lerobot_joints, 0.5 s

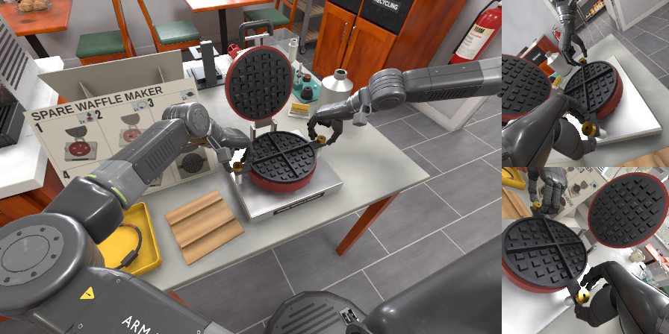R joints 127 45 -121 110 83 -43 36, 529 -142 902, 0 -1 -100, 85 53 0, 33, tips 15 23 124, 23 71 126, 7 71 126, -10 40 65, -22 40 58. L joints 114 45 -106 93 122 -53 -37, 530 134 902, 0 0 -100, -27 96 0, 33, tips 15 -23 124, 23 -71 126, 6 -70 125, -10 -41 61, -21 -39 56. Torso joints 194. Base. Camera 133 266 1394, 59 -25 -77, -39 -92 0
{"right_j1.pos": 126.8, "right_j2.pos": 45.4, "right_j3.pos": -120.7, "right_j4.pos": 109.8, "right_j5.pos": 83.5, "right_j6.pos": -42.9, "right_j7.pos": 36.5, "right_grip.pos": 34, "right_thumb_x.pos": 14.6, "right_thumb_y.pos": 23.1, "right_thumb_z.pos": 124.2, "right_index_x.pos": 23.4, "right_index_y.pos": 71.1, "right_index_z.pos": 125.6, "right_middle_x.pos": 6.6, "right_middle_y.pos": 71.0, "right_middle_z.pos": 125.7, "right_ring_x.pos": -9.8, "right_ring_y.pos": 40.0, "right_ring_z.pos": 65.0, "right_little_x.pos": -21.7, "right_little_y.pos": 40.0, "right_little_z.pos": 57.8, "left_j1.pos": 113.7, "left_j2.pos": 44.8, "left_j3.pos": -106.3, "left_j4.pos": 92.6, "left_j5.pos": 122.0, "left_j6.pos": -52.7, "left_j7.pos": -37.2, "left_grip.pos": 34, "left_thumb_x.pos": 15.2, "left_thumb_y.pos": -22.9, "left_thumb_z.pos": 124.1, "left_index_x.pos": 23.4, "left_index_y.pos": -70.9, "left_index_z.pos": 125.5, "left_middle_x.pos": 5.9, "left_middle_y.pos": -70.5, "left_middle_z.pos": 125.5, "left_ring_x.pos": -9.8, "left_ring_y.pos": -40.6, "left_ring_z.pos": 61.5, "left_little_x.pos": -21.3, "left_little_y.pos": -39.1, "left_little_z.pos": 56.0, "t1.pos": 193.6, "forward.pos": 0.0, "left.pos": 0.0, "turn_left.pos": 0.0}

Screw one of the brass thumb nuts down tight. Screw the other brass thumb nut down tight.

{"right_j1.pos": 108.7, "right_j2.pos": 47.4, "right_j3.pos": -98.5, "right_j4.pos": 94.3, "right_j5.pos": 114.6, "right_j6.pos": -55.7, "right_j7.pos": -31.3, "right_grip.pos": 34, "right_thumb_x.pos": 14.6, "right_thumb_y.pos": 23.2, "right_thumb_z.pos": 124.2, "right_index_x.pos": 23.4, "right_index_y.pos": 71.1, "right_index_z.pos": 125.6, "right_middle_x.pos": 6.7, "right_middle_y.pos": 70.9, "right_middle_z.pos": 125.7, "right_ring_x.pos": -9.8, "right_ring_y.pos": 40.0, "right_ring_z.pos": 66.0, "right_little_x.pos": -20.8, "right_little_y.pos": 38.9, "right_little_z.pos": 59.5, "left_j1.pos": 131.3, "left_j2.pos": 42.2, "left_j3.pos": -127.1, "left_j4.pos": 108.7, "left_j5.pos": 89.1, "left_j6.pos": -37.1, "left_j7.pos": 32.9, "left_grip.pos": 34, "left_thumb_x.pos": 15.8, "left_thumb_y.pos": -22.9, "left_thumb_z.pos": 124.1, "left_index_x.pos": 23.4, "left_index_y.pos": -70.3, "left_index_z.pos": 125.6, "left_middle_x.pos": 5.8, "left_middle_y.pos": -69.7, "left_middle_z.pos": 125.4, "left_ring_x.pos": -9.8, "left_ring_y.pos": -40.5, "left_ring_z.pos": 64.9, "left_little_x.pos": -20.6, "left_little_y.pos": -38.8, "left_little_z.pos": 59.3, "t1.pos": 192.9, "forward.pos": -0.2, "left.pos": -0.2, "turn_left.pos": 0.0}
